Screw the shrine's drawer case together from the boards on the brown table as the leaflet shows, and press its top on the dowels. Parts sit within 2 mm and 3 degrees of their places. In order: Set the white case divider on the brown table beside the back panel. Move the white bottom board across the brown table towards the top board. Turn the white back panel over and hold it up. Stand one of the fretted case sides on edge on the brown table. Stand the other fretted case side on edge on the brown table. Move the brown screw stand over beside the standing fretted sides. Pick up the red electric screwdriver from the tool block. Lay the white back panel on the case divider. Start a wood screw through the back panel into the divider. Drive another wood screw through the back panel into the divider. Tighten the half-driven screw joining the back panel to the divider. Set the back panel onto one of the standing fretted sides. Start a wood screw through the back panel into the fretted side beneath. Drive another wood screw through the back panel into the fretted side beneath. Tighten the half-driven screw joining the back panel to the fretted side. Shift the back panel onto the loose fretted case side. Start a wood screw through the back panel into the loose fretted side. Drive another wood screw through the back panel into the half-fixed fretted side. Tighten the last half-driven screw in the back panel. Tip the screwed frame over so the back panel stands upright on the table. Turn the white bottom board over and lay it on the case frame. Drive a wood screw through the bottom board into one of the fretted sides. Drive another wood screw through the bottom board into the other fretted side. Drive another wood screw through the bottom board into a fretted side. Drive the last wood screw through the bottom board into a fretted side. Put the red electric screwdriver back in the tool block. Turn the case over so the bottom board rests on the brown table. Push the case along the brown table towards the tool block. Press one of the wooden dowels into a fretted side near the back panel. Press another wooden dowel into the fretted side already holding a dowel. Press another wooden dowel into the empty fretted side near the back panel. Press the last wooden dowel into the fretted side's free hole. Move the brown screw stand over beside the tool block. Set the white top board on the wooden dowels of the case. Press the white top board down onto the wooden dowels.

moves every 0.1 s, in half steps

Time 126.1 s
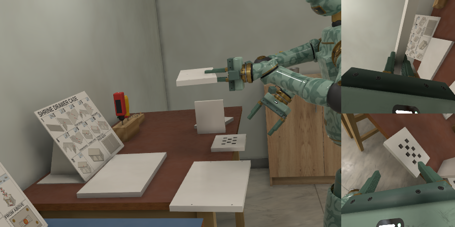C512 R578607646429570494443448563100e601557719 L526547608404500529500600500017e618563533

R471468481521476537500e516568493
R467456483532478548500e524584487
R471450494535486551500e530586486
R480456504532494543500e530572489
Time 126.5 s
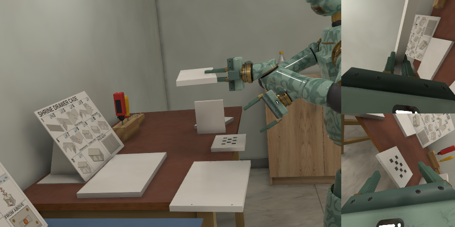C512 R571599643411546496457420541100e606572717 L526547608404500529500600500017e618563533

R491470508522498527500e521544494
hold
hold
R502498501
hold
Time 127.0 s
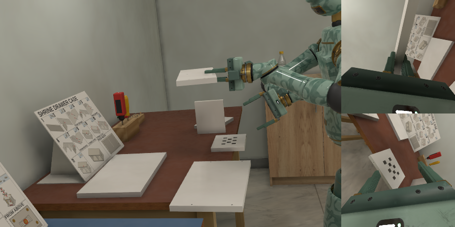C512 R570596644408539498463414536100e608578716 L526547608404500529500600500017e618563533

hold
hold
hold
R503498500
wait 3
R500494503503502505500
R499480510515502516500e506514492
